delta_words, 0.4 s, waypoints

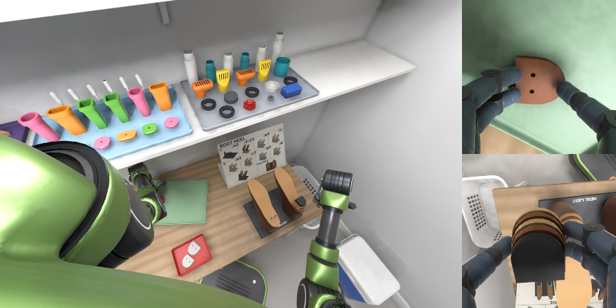R 401 727 280, 0 100 0, -90 0 -43, 46, tips 0 -32 145, 12 31 146, -12 32 146. L -417 979 378, 0 100 0, 56 0 -83, 35, tips 0 26 146, 12 -26 147, -12 -25 147. Base. Head 22 54. Camera 1828, 0 81 58, 100 0 0

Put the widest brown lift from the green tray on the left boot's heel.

R left 1 close 15t500515497i500487497m500486497 L right 40 up 42 away 20 tipaway 8 tipleft 5 close 15t500480493i500514496m500514496 B500500500 E499500
